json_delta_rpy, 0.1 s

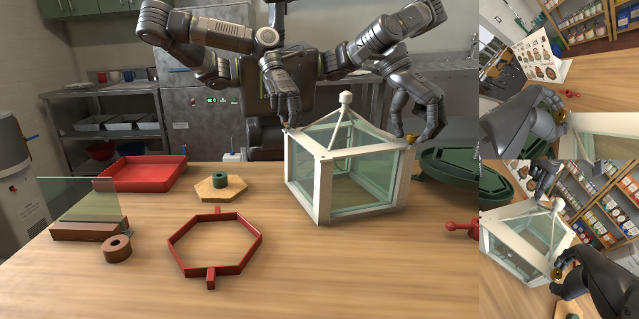R 438 -39 188, 0 0 -100, 97 24 0, 31, tips 15 24 125, 24 70 125, 6 69 125, -10 41 59, -22 40 53. L 612 192 188, -1 0 -100, -80 -60 1, 29, tips 15 -25 124, 24 -69 125, 6 -69 125, -10 -42 56, -22 -42 51. Base. Camera 1163 -196 399, -92 3 -39, 6 100 -7

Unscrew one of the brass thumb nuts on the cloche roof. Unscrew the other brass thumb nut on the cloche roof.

{"right": {"position": {"x": 0.5, "y": 0.1, "z": 0.0}, "rotation": {"roll": 0.0, "pitch": 0.0, "yaw": -9.7}, "index": {"index_x": -0.1, "index_y": -1.1, "index_z": 0.2}, "middle": {"middle_x": 1.0, "middle_y": 0.4, "middle_z": 0.7}, "ring": {"ring_x": -0.5, "ring_y": 0.7, "ring_z": 1.3}, "little": {"little_x": -0.1, "little_y": 0.7, "little_z": 1.0}}, "left": {"position": {"x": -0.2, "y": 0.4, "z": -0.3}, "rotation": {"roll": 0.0, "pitch": 0.1, "yaw": -10.3}, "grip": 0.31, "thumb": {"thumb_x": 0.0, "thumb_y": 1.1, "thumb_z": -0.1}, "index": {"index_x": 0.0, "index_y": -0.9, "index_z": -0.3}, "ring": {"ring_x": 0.2, "ring_y": 0.5, "ring_z": 2.6}, "little": {"little_x": -0.7, "little_y": 0.2, "little_z": 1.7}}}
